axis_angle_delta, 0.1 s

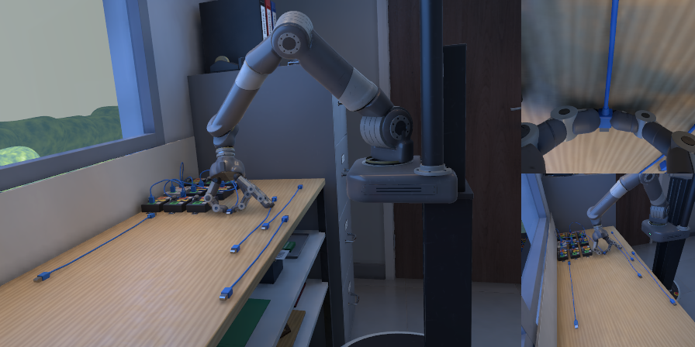R 531 123 5, -13 32 -94, -97 -21 7, 9, tips 0 -20 156, 30 124 157, 0 12 159, -30 119 162. Base. Camera -11 1330 378, 33 -92 -19, -94 -32 -9

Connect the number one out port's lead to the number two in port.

position: -0.1 0.0 -0.1; rotation: 0.77 -0.57 0.29 0.2; gripper: 0.0; thumb: 0.0 2.2 -1.2; index: 0.0 -0.7 0.6; middle: 0.0 -3.3 -2.5; ring: 0.0 -0.8 0.6
base: 0.0 0.0 0.0
